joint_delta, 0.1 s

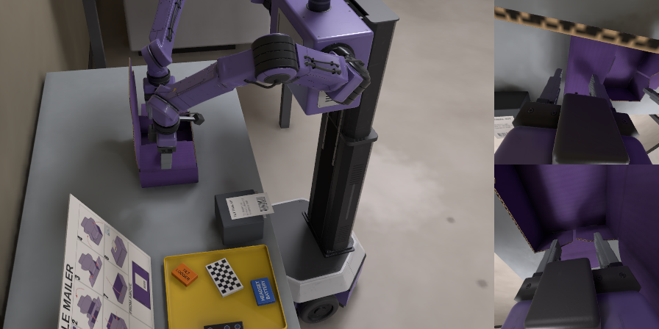R joints 106 30 59 100 -58 -78 3, 492 -110 83, 1 0 -100, 99 -14 1, 65. L joints 129 20 31 98 -31 -49 44, 525 130 117, 6 -16 -98, -14 -98 15, 54. Torso joints 769. Base. Camera 664 1267 1147, -23 -69 -68, -95 30 2

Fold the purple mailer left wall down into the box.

R491497498491500502493501 L494424477483484502546520 B500500500
